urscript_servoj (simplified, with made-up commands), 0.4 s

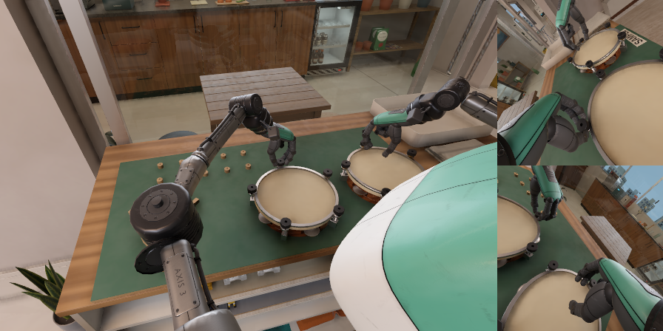R joints 117 66 -82 99 90 -68 8, 630 -269 122, -1 -1 -100, 90 43 -1, 36, tips 15 21 124, 24 73 126, 7 72 125, -10 40 66, -22 39 60. L joints 112 18 -82 58 109 -69 -38, 687 -2 81, 0 1 -100, -26 97 1, 16, tips 15 -31 124, 24 -64 126, 5 -62 125, -10 -41 57, -21 -40 52. Torso joints 113. Base. Camera 112 214 569, 75 -16 -64, -21 -98 -1
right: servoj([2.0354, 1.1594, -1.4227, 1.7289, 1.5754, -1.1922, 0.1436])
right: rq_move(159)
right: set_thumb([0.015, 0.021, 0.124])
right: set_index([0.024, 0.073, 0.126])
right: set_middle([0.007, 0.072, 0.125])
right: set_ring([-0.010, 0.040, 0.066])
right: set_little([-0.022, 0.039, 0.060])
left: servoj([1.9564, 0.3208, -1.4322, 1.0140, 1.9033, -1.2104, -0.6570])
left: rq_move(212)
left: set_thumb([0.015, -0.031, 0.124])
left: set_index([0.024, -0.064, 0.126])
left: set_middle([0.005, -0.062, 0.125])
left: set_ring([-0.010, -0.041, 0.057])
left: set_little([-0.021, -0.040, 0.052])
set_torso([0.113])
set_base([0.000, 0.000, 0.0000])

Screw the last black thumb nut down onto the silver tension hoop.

right: servoj([2.0358, 1.1609, -1.4221, 1.7301, 1.5764, -1.1926, 0.1434])
right: set_thumb([0.015, 0.021, 0.125])
right: set_ring([-0.010, 0.040, 0.065])
left: servoj([1.9541, 0.2587, -1.3755, 0.8830, 1.9528, -1.3299, -0.8499])
left: rq_move(202)
left: set_thumb([0.015, -0.030, 0.124])
left: set_index([0.024, -0.066, 0.125])
left: set_middle([0.005, -0.064, 0.125])
left: set_ring([-0.010, -0.041, 0.058])
left: set_little([-0.021, -0.040, 0.053])
